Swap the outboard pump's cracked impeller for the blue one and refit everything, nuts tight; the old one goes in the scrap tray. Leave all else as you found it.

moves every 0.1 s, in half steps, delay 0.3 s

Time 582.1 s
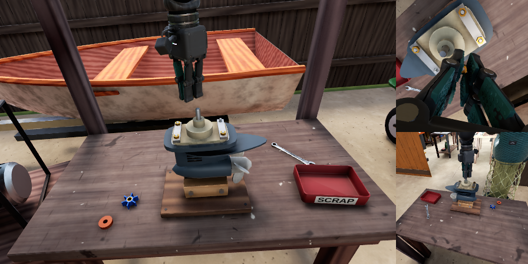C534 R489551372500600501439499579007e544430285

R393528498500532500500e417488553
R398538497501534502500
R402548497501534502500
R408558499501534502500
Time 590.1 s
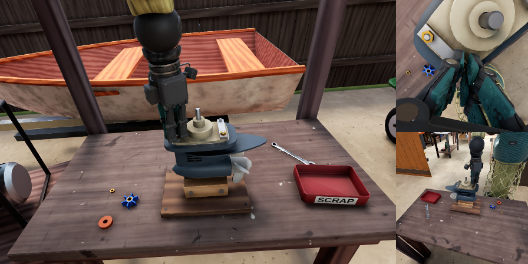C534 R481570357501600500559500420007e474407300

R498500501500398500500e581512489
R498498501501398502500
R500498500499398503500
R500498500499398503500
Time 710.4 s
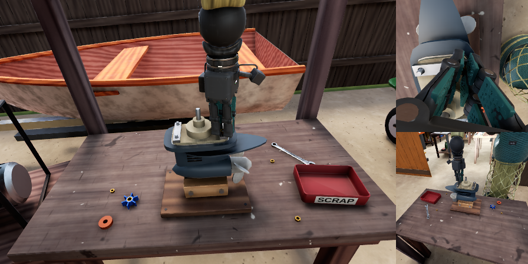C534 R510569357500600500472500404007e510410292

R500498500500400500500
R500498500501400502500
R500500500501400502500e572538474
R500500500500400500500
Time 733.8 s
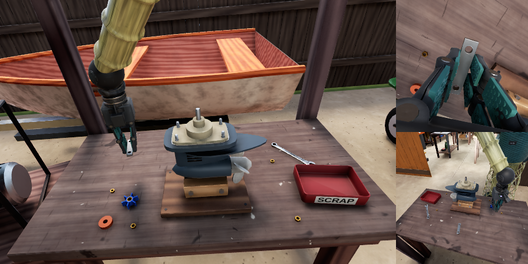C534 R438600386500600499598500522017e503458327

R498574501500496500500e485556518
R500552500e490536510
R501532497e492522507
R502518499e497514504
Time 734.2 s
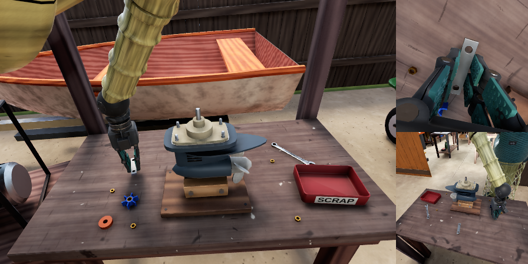C534 R436621387500600499596500527017e498473334

R500514500
R500514500
R499510498
hold
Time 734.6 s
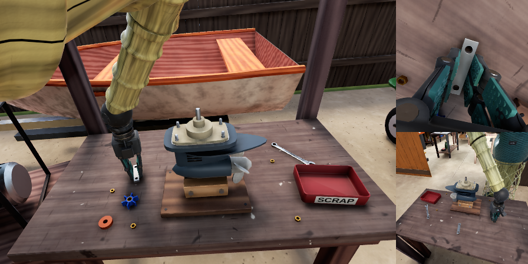C534 R436628387500600500596500527017e496480335

hold
R500500500
R500500500500500500513
hold
hold
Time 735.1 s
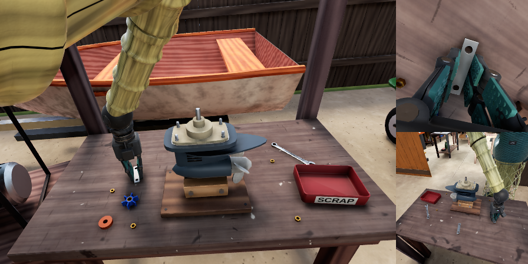C534 R436629387500600500596500527017e496481336

hold
hold
hold
R500484500
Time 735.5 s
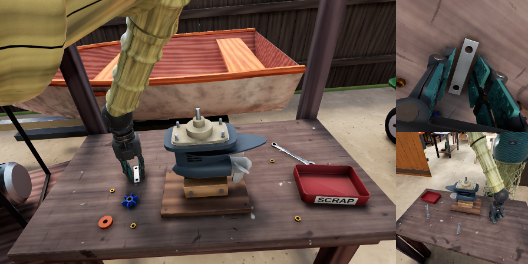C534 R436629387500600500596500527030e496481336

R500464500
R500434500500502500500e517454486
R503412498500504500512e521438479
R507398496500506500500e524426473
R511394496500506500500e526424469
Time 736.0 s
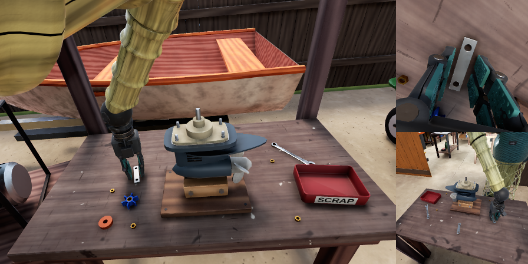C534 R436625387500600500596500527030e496478335

R517392493500506500500e533428465
R523392492499508498500e538430461
R530396488497508499500
R538400486498508501500
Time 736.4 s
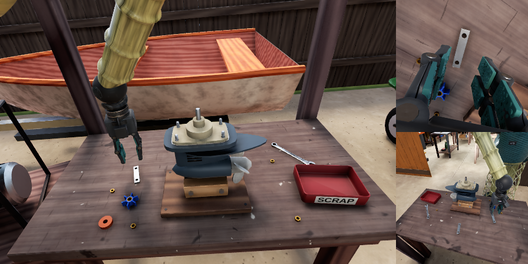C534 R437604386500600501597500523042e501462329

R547404481498510501500e550438445
R556408478500510500500e557444441
R568418474499508498500e559450437
R577426473497508499500e562456434
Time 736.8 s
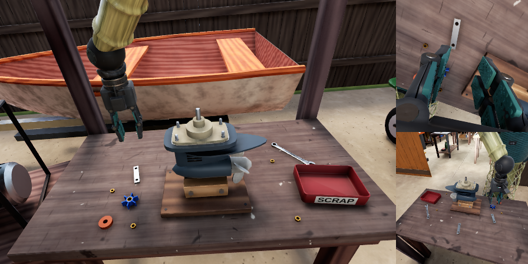C534 R444582384500600501598500517042e510447320

R584438469497508499500e567464431
R591448466500508500500e569470430
R596460463500508500500e568478428
R598470462497508499500e566486429
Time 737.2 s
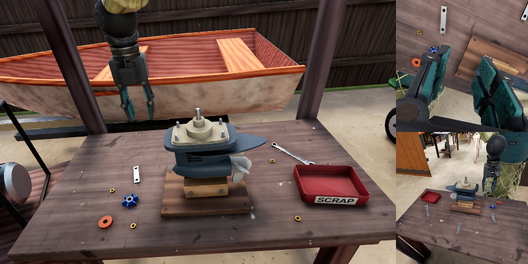C534 R458563378500600501599500511042e523435306

R596480463497508499500e563494433
R591488466499506498500e559498437
R574494473499504498500
R548496483
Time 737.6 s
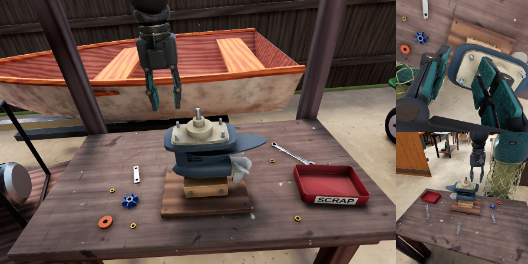C534 R479554371500600501600500505042e539430291

R523500492
hold
hold
R497504499500502500500
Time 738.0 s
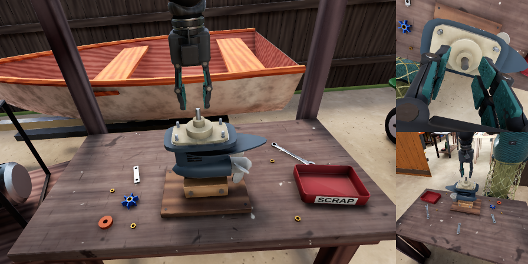C534 R495552365499600500600501502042e549430280

R497512499
R497532499
R498550501e498522522
R500558500e500526525
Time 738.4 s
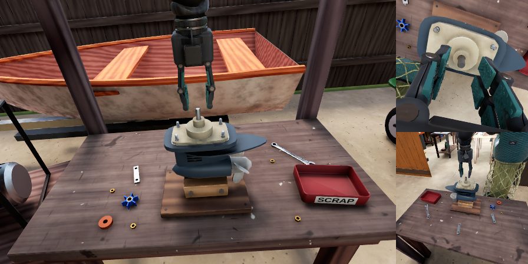C534 R495553365500600500600500501042e549430279

R500550500e498522522
R499528498e498512513
Re499504503
hold
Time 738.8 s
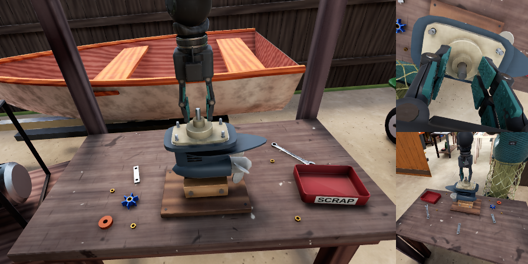C534 R495562365500600500600500501042e549434284

hold
R500500500500500500460
R498500501500500500460
R498500501500500500460
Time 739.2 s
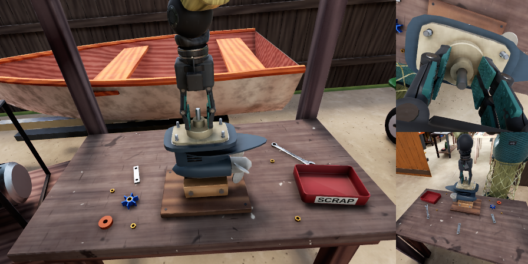C534 R495566364500600500600500501042e548435285

R498498501500500500469
hold
hold
hold
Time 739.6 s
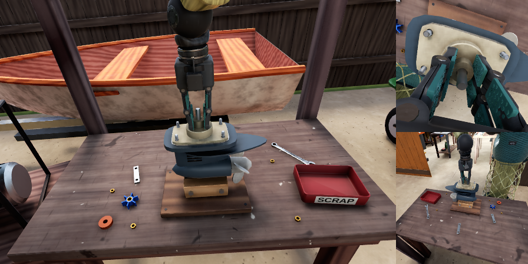C534 R495566365500600500600500501024e548435285

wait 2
R500486500
R500474500
R499462498
R497456499e505484481
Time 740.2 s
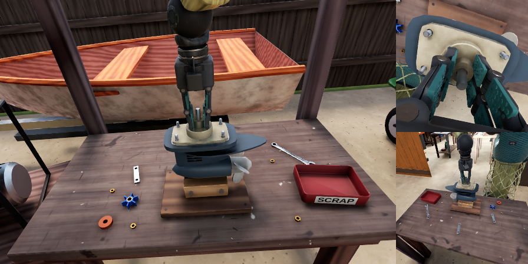C534 R495566365500600500600500501024e548435285

R497450499e505486481
R500452500e503484480
R500462500e500486484
R500464500e500486484
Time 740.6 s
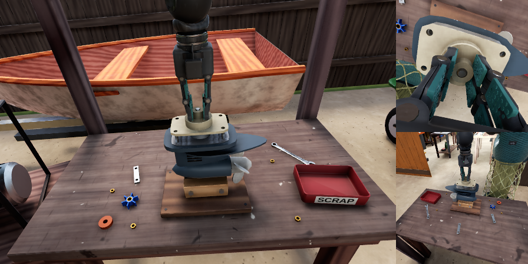C534 R495558365500600500600500501024e549432282

R500460500e500486484
R501458502e502486483
R507460512500502500500e501492490
R519466530e501500497
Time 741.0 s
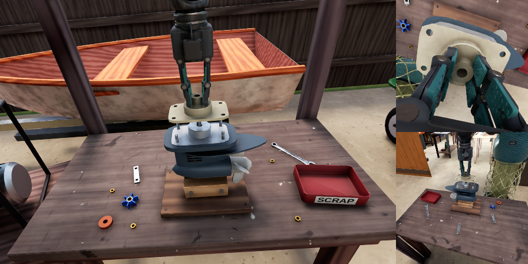C534 R496549365500600500600500501024e549429278

R537484555e499514514
R551502572500502500500e499528530
R558516580e500536541
R559526582502504499500e496540546
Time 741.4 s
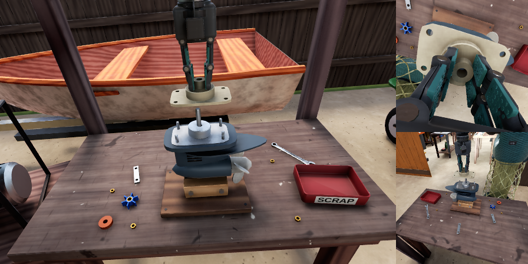C534 R499541369500600500600500500024e550427276

R555540579e493546550
R550552573502504499500e492552552
R546564566e492554552
R544576558502502499500e491558551
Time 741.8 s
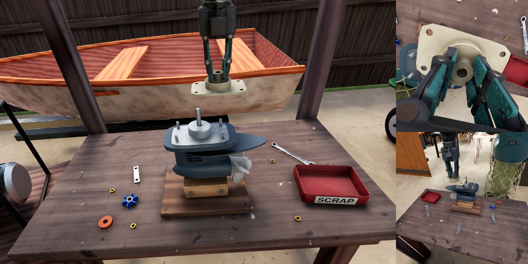C534 R511545387499600499600501498024e549435284

R537584550502504499500e492562548
R529592544e491566546
R524596535503504498500e493564541
R520600528e490564540
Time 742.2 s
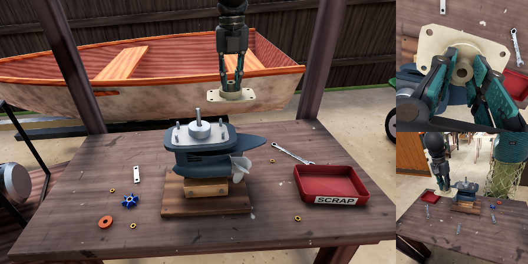C534 R521560401499600499600501496024e547447295

R515600524502502499500e489566538
R511602519502504499500e490568535
R508606514502504499500e489570534
R506606510e487570530
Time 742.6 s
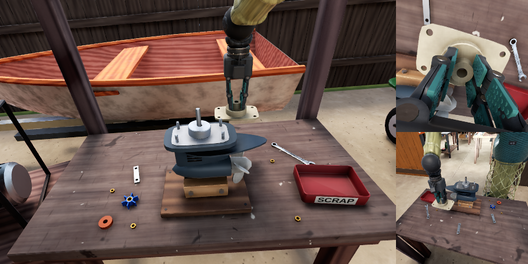C534 R526580408499600500600501493024e545462305

R503604505502502499500e488570527
R502596503e489564522
R500576500502502499500e490552519
R497556499
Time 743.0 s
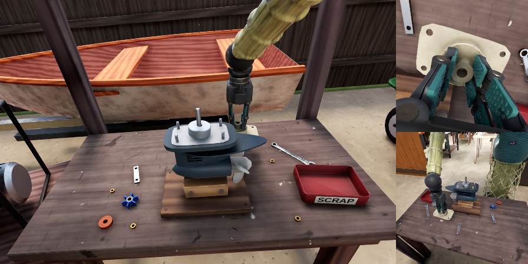C534 R528603412499600500600500491024e542477312

R497534499
R497520499
R497514499
R499514498
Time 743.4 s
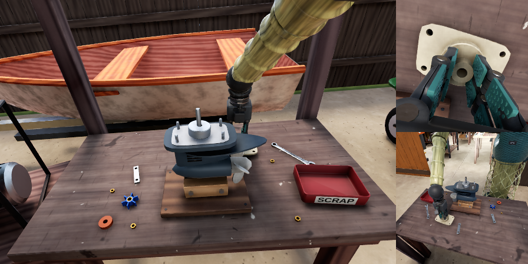C534 R529619412500600500599500490024e540489316

R500508500
hold
hold
R500502500
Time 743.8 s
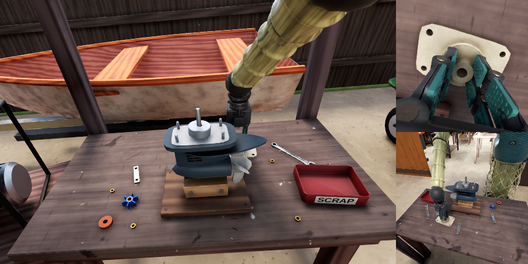C534 R528622412500600500599500490024e539491317

R499500498499500498518
hold
R497500499500500500500
hold
R500498500
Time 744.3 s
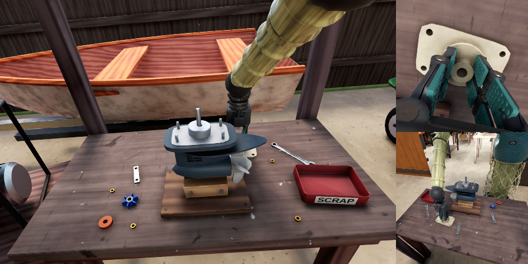C534 R528622412501600500599499490034e539491317

hold
hold
hold
R499476498
R499452498
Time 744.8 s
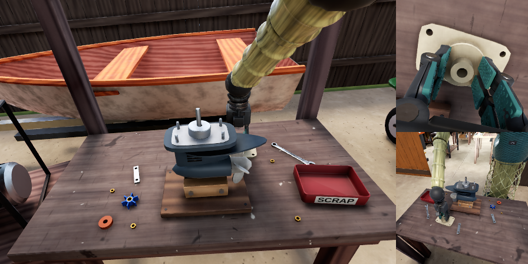C534 R528622412500600500599500490042e539491317

R497424499e514452483
R495410496500498500529e515442478
R494398494500496500500e515432473
R491394489498496501500e514430472
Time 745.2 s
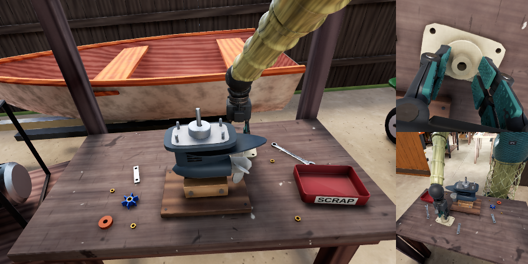C534 R528615412500600500599500489042e540487316

R485392481498496501500e514426467
R481394474498496501500e512426464
R474398466497496499500e510426460
R469402460499496498500e512428456
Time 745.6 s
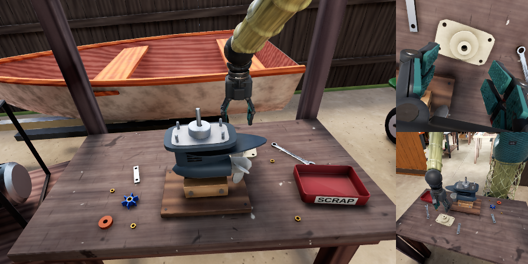C534 R527593410500600501600500492071e543473311

R460410449500496500500
R455420440498496501500
R450430431498496501500
R445442425498494501500e509442449
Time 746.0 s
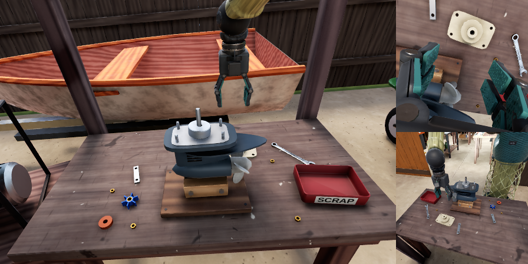C534 R521571402501600501600499495071e546456302

R439454419e509448449
R437464416498496501500e505454456
R439476415e501458461
R441486418497498499500e498464467
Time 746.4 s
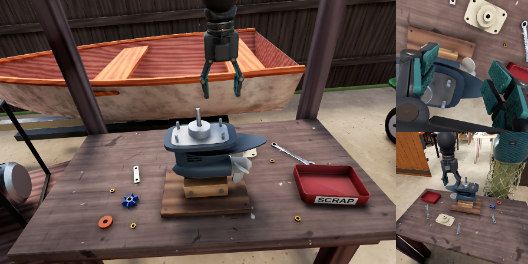C534 R511557387500600501600500499071e548441290

R451492436497498499500
R467496457498498501500
R484502479
R494502494
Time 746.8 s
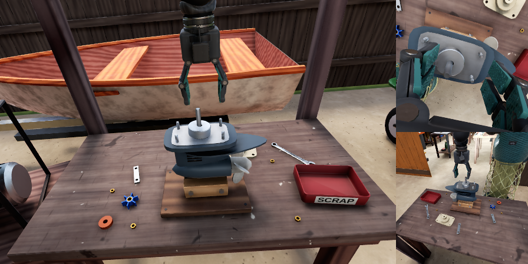C534 R498552369501600501600499500071e549432281

hold
hold
hold
R499500498
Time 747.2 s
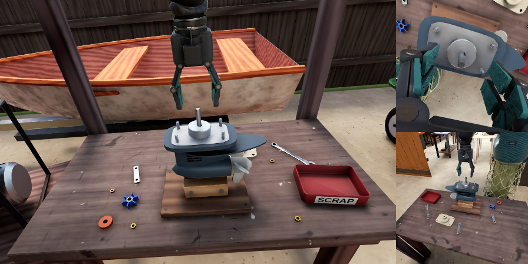C534 R495552365500600501600500501071e548429279

R499508498
R500522500
R498536501
R498546501e504524520
R499552498e505528522
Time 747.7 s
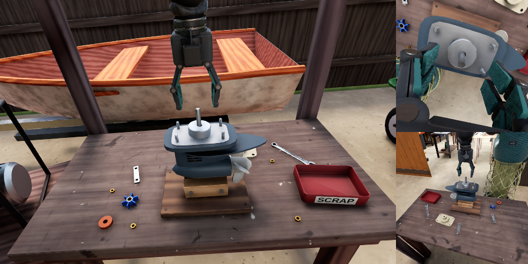C534 R495553365500600500600500501071e548429280

R500554500e499524523
R500548500e497520523
R498540501e496516518
R499528498e498512513
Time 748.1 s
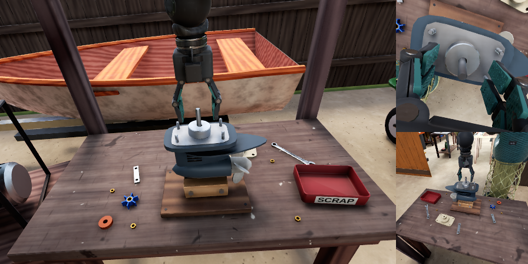C534 R495562365500600500600500501071e548434284

R499512498e500506504
hold
hold
hold
